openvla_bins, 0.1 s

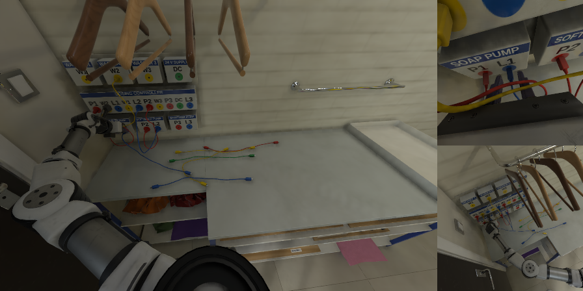R -512 -77 767, -8 5 100, 99 -7 8, 32. Base. Camera 607, 0 -74 -67

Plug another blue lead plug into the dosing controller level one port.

130 137 115 128 128 128 74 128 128 128
